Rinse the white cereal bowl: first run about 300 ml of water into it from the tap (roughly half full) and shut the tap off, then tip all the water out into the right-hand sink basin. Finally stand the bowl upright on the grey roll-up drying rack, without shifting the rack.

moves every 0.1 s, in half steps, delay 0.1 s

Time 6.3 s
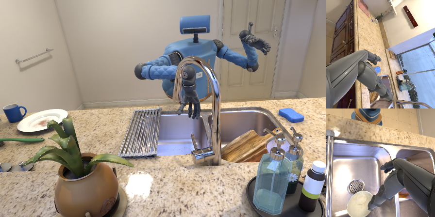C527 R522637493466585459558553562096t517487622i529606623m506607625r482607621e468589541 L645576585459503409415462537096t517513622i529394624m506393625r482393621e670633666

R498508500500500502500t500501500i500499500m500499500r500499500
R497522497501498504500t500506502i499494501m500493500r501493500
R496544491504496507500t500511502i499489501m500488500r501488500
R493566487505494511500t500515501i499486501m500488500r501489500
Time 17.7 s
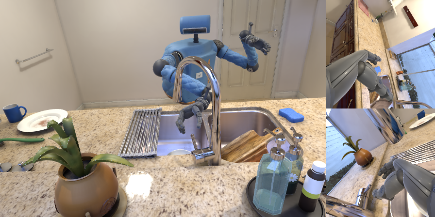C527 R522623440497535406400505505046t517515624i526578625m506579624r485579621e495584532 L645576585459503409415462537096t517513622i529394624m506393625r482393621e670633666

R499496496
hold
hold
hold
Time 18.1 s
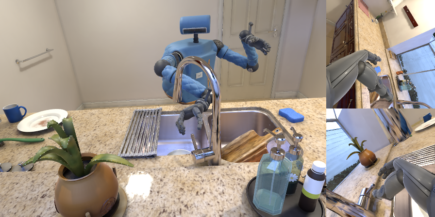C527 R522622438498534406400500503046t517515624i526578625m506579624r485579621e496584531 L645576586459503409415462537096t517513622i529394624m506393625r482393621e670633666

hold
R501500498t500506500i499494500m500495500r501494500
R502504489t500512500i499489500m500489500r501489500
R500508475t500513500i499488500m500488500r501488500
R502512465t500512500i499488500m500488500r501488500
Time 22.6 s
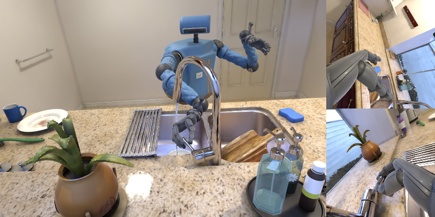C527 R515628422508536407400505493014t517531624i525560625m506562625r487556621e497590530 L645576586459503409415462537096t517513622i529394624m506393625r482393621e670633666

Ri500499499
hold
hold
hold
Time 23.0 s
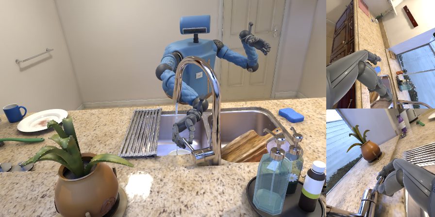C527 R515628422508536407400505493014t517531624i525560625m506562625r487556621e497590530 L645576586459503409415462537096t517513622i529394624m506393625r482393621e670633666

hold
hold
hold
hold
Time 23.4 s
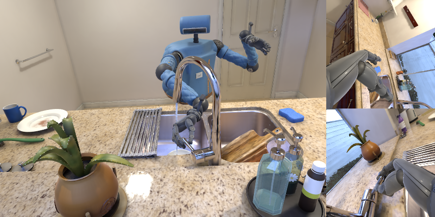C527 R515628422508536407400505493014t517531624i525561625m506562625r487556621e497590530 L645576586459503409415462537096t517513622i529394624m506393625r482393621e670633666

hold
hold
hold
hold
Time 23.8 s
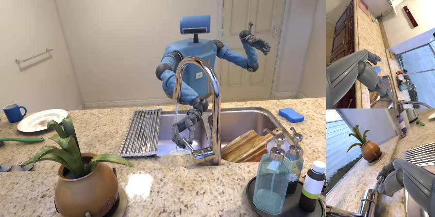C527 R515628422508536407400505493014t517531624i525561625m506562625r487556621e497590530 L645576586459503409415462537096t517513622i529394624m506393625r482393621e670633666

R503496503
R515496509499506504500
R530494515498512507500
R545496516496516509500
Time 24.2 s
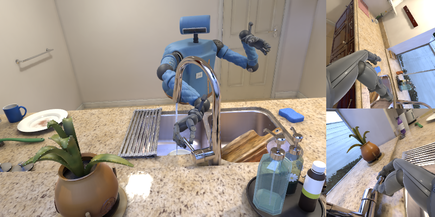C527 R516628423504535407400503496013t517532624i525562625m506562625r487556621e499590530 L645576586459503409415462537096t517513622i529394624m506393625r482393621e670633666

R545498514496516509500
R529498509499510504500i500499500r499506500
R510496506500504502500
Ri500499500
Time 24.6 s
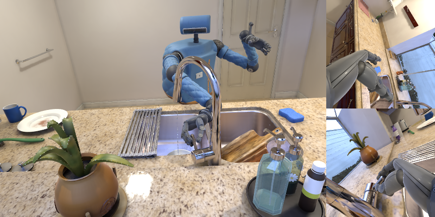C527 R523628424494534406400498506013t517533624i525562625m506562625r486559621e511592529 L645576585459503409415462537096t517513622i529394624m506393625r482393621e670633666

R499496504
Ri500499499
hold
Rt500497500i500501499m500502500r500502500
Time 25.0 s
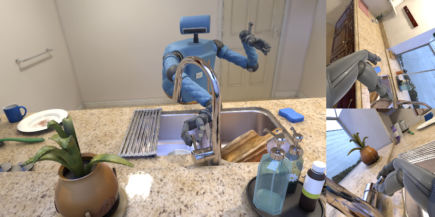C527 R523628425494534406400498506013t517533624i525562625m506562625r486562621e512592529 L645576586459503409415462537096t517513622i529394624m506393625r482393621e670633666

R497496503500498498500t500492500i501507499m500508500r499508500
R495494505t500486500i501514499m500513500r499510500
R494492508500498498500t500485500i502517500m500514500r499511500
R494490516500498498500i501510501r499510500
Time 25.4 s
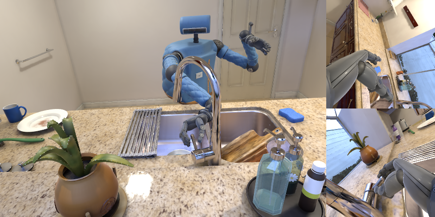C527 R523628425495534406400499504032t517523624i526572624m506571625r485570621e510592529 L645576586459503409415462537096t517513622i529394624m506393625r482393621e670633666

R495480540500498498500m500505500
R499474562501500496500
R500478566503508489500i500499500
R502490557505514478500e484480504
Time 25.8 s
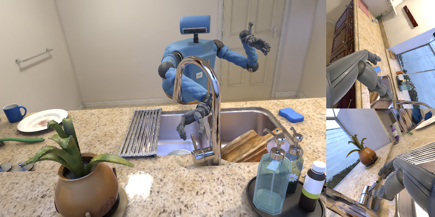C527 R522625434496535406400502505047t517515624i526579625m506578625r485578621e501587530 L645576586459503409415462537096t517513622i529394624m506393625r482393621e670633666

R502506549507518471500
R501518545507520469500
R498528542507522469500
R495534540507522471500
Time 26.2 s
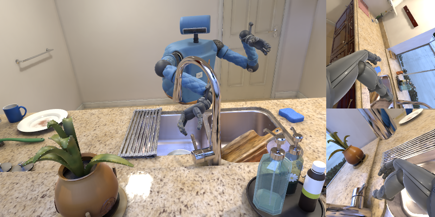C527 R522628444492540409404522519047t517515624i526578625m506579625r485578621e497584531 L645576586459503409415462537096t517513622i529394624m506393625r482393621e670633666

R496538542505520472500
R496540542505520470500
R496542542505522470500
R498542542505522472500
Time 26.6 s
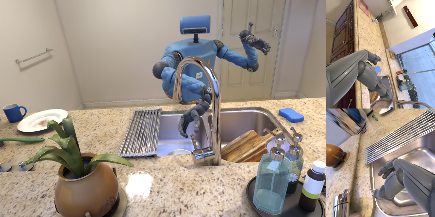C527 R521638453487547413416542535047t517515624i526578625m506579625r485578621e493587531 L645576586459503409415462537096t517513622i529394624m506393625r482393621e670633666

R498542542505522472500
R496542542505522472500
R496542542505522472500
R498540542505524472500
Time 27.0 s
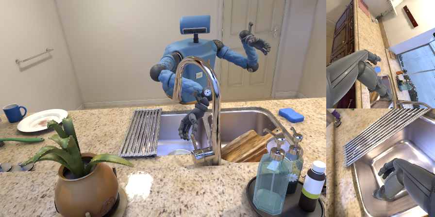C527 R520648462483553417434557550047t517515624i526578625m506579625r485578621e489590532 L645576586459503409415462537096t517513622i529394624m506393625r482393621e670633666

R500540543505524472500
R500538543504524472500
R500536541504524474500
R502536541504524474500
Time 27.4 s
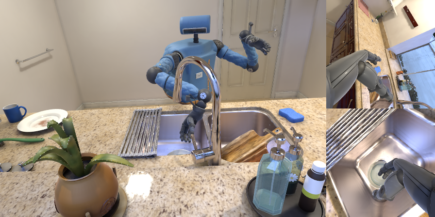C527 R520658471480560422458567562047t517515624i526578625m506579625r485578621e484594533 L645576586459503409415462537096t517513622i529394624m506393625r482393621e670633666

R502536541504524472500
R501534539502524473500
R503532536502526475500
R504532532503526477500
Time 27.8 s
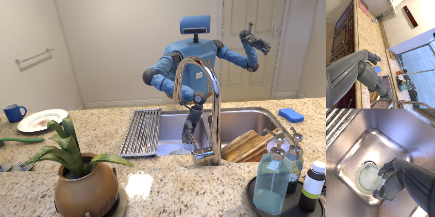C527 R521667480478565427485571569047t517515624i526578625m506579625r485578621e478596535 L645576586459503409415462537096t517513622i529394624m506393625r482393621e670633666

R503530528503526477500
R502528526504528476500
R503526520504528476500
R499526515505528478500e493502504
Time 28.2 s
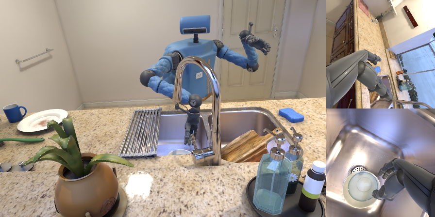C527 R521674486476571434513569571047t517515624i526578625m506579625r485578621e474599537 L645576586459503409415462537096t517513622i529394624m506393625r482393621e670633666

R498522509505526480500
R499516502506524482500
R498510500505518488500
R500504502502510493500
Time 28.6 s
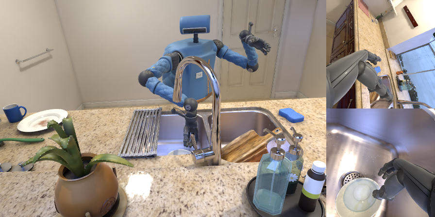C527 R521680487474577442536563569047t517515624i526578625m506579625r485578621e472599539 L645576586459503409415462537096t517513622i529394624m506393625r482393621e670633666

R500500502
hold
hold
R498502500t500503500i500497500m500497500r500497500
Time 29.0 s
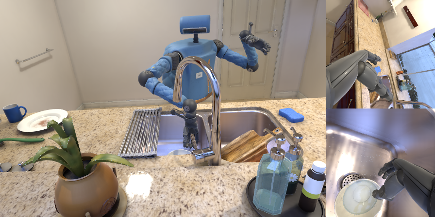C527 R521680487474578444539562568047t517515624i526578625m506579625r485578621e472600539 L645576586459503409415462537096t517513622i529394624m506393625r482393621e670633666

R496510499t500505500i500495500m500495500r500495500
R494524493t500505500m500495500r500495500
R491534490502500500500t500505500i500495500m500495500r500495500
R491538488t500504500i500495500m500495500r500495500
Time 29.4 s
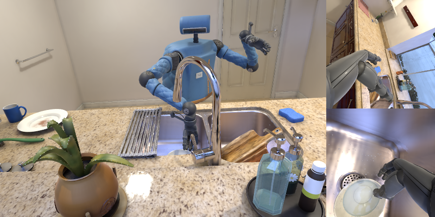C527 R520685485474579444539562568038t517519624i526574625m506574625r485573621e473601538 L645576586459503409415462537096t517513622i529394624m506393625r482393621e670633666

R493538487t500504500i500495500m500495500r500495500
R494526493t500504500i500495500m500495500r500495500
R497514497t500504500i500495500m500495500r500495500
Rt500505500i500495500m500495500r500495500
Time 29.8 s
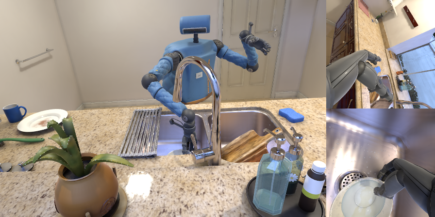C527 R518692483474579444539561569027t517524624i525568625m506568625r486567621e476604537 L645576585459503409415462537096t517513622i529394624m506393625r482393621e670633666

R500498502t500505500i500495500m500495500r500495500
Rt500505500i500495500m500495500r500494500
Rt500505500i500495500m500495500r500494500
Rt500505500i500495500m500495500r501494500
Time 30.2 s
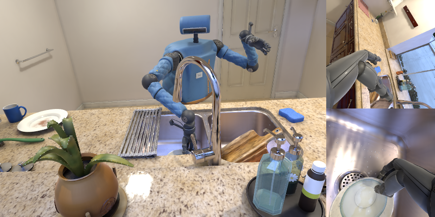C527 R518693482474579444539561569015t517530624i525562625m506561625r486561621e476604537 L645576586459503409415462537096t517513622i529394624m506393625r482393621e670633666

Rt500505500i499495500m500495500r501494500
Rt500505500i499494500m500494500r501494500
Rt500505500i499494500m500494500r501494500
Rt500505500i500499500m500499500r501494499
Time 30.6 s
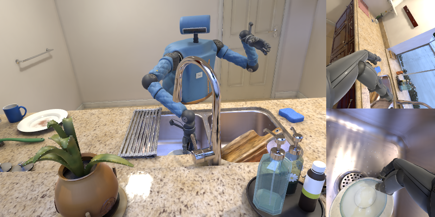C527 R519693482474579444539561569004t517535624i524556625m506556625r487554622e476604537 L645576586459503409415462537096t517513622i529394624m506393625r482393621e670633666

Rt500507498i500494498m500496498r500497499
Rt502522491i499486494m500492496r500495498
Rt505534483i498478490m500487494r501493497
Rt506537480i498476488m500487493
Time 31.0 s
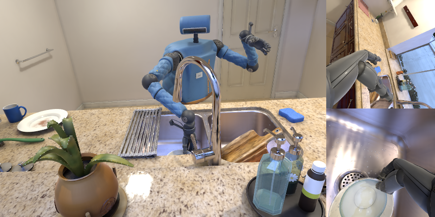C527 R518693482474579445539561569000t517538623i524554625m506554625r487552622e477604537 L645576585459503409415462537096t517513622i529394624m506393625r482393621e670633666

hold
Rt505535481r500494497
hold
R500486502 L499490504e492502494
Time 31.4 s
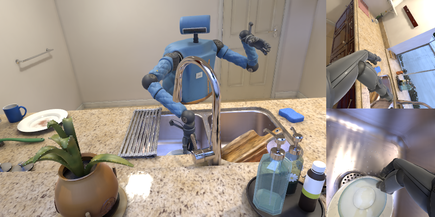C527 R518693482475579445539561569000t517539623i524554625m506553625r487550621e477604537 L645576585459503409415462537096t517513622i529394624m506393625r482393621e670633666

R500472502e499492504 L498476507e480496486
R500458502e498486509 L498462507e472484486
R499444504496500501500e496476509 L498452507e470474487
R501436506e496470509 L499444504e473464484
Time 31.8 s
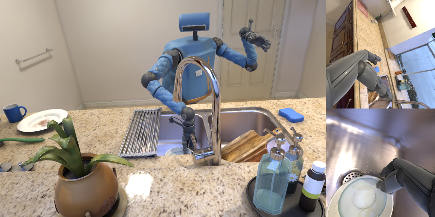C527 R518687482475580445540560569000t517540623i524555625m506553625r487550621e476602538 L644570586459502409415462537096t517513622i529394623m506393625r482393621e666630663

R501438504e500470508 L501444504498500500500e476462485
R500450502497500503500e505472505 L501454504e477468491
R502456501e507474504 L500462502e478472495
R501456504e505474505 L500460502e480468495
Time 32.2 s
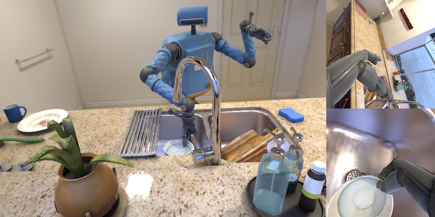C527 R518676482475579444539561569000t517540623i524555625m506553625r487550621e475595540 L644559586459502409415462537096t517513622i529394623m506393625r482393621e661622660

R499456504e505472505 L501460504e481470497
R499458504e507474504 L501462504e478470495
R501456504e507476504 L501462504e475470492
R501462504e509480504 L503466503e473476492
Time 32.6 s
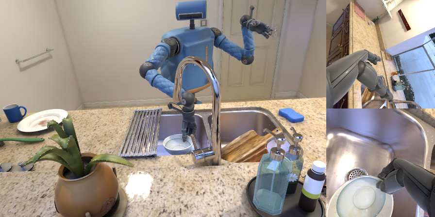C527 R518668482475579444539561569000t517540623i524555625m506553625r487550621e475589541 L644551586459502409415462537096t517513622i529394623m506393625r482393621e657615659

R500474502e511488503 L502478501500500500500e471486493
Re511502502 Le477498491
R501494504499500502500 L501498504
hold
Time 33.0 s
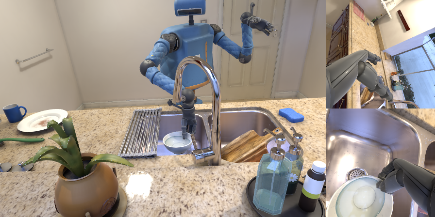C527 R518665482475579444539561569000t517540623i524555625m506553625r487550621e476586543 L645548585459502409415462537096t517513622i529394623m506393625r482393621e651612658

hold
hold
R499486515500500500500
R500480527503502497500
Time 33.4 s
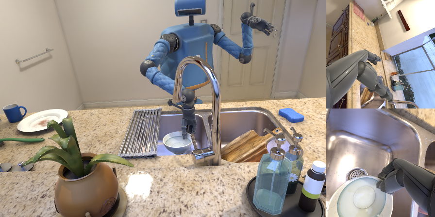C527 R518664483475579445539561569000t517540623i524555625m506553625r487550621e476586542 L645547585459502409415462537096t517513622i529394623m506393625r482393621e651612658

R503474547511506493500
R505468563518510489500
R507464570521516487500
R511460569523518484500
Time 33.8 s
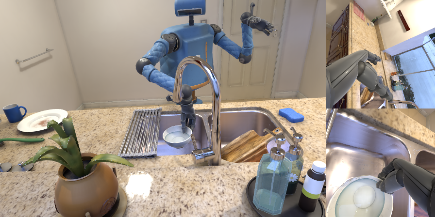C527 R519660494478587456547549573000t517540623i524555625m506553625r487550621e470583544 L645547585459502409415462537096t517513622i529394623m506393625r482393621e651612658

R512456559525518484500
R512456549524518482500
R511456538522518480500
R511456528522518480500
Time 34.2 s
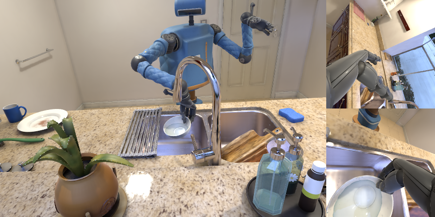C527 R522652506486596476563527573000t517540623i524555625m506553625r487550621e464580547 L645547585459502409415462537096t517513622i529394623m506393625r482393621e651612658

R509456520522518480500
R508456515521516478500 L501498504
R504456507521516476500
R503458503521514476500
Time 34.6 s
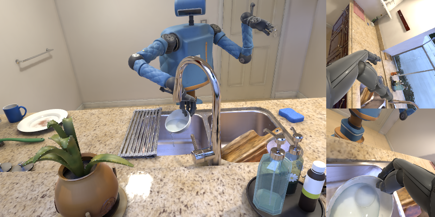C527 R524644510502600494575502566000t517539623i524554625m506553624r487550621e460578549 L645547585459502409415462537096t517513622i529394623m506393625r482393621e651612658

R501458498521514476500
R501460494519514475500
R498462490517514475500
R495464489519514475500
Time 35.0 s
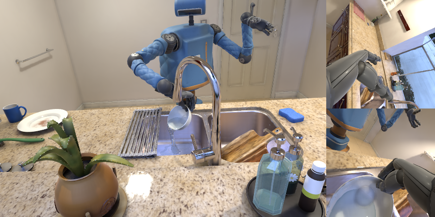C527 R525636509522597509579476556000t517539623i524554625m506553624r487550621e459577550 L645547585459502409415462537096t517513622i529394623m506393625r482393621e651612658

R495466487518514473500
R494468485516514473500
R492468483516514471500
R492472483516514471500
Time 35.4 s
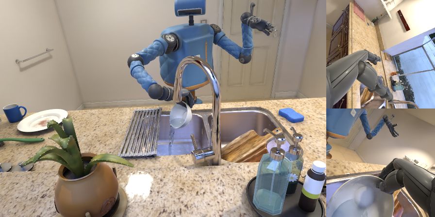C527 R525629506544588519577453542000t517539623i524554625m506552624r487550621e459578550 L645547585459502409415462537096t517513622i529394623m506393625r482393621e651612658

R491474482514514472500
R493476481513514470500
R491478482513514470500
R494478483511516470500
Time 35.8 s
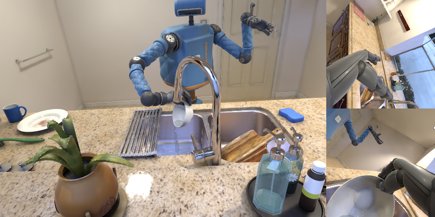C527 R524624501565573522567431528000t517539623i524554625m506552624r487550621e460582550 L645547585459502409415462537096t517513622i529394623m506393625r482393621e651612658

R494480485508516473500
R497482488506514476500
R499486494506510482500
R500490498503508489500
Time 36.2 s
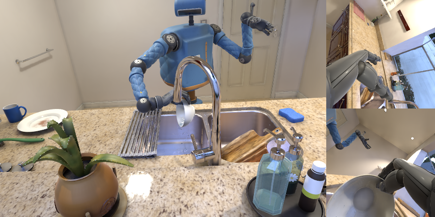C527 R523620497580557518554418516000t517539623i524554625m506552624r487550621e462586550 L645547585459502409415462537096t517513622i529394623m506393625r482393621e651612658

hold
R501494504501500498500
hold
hold
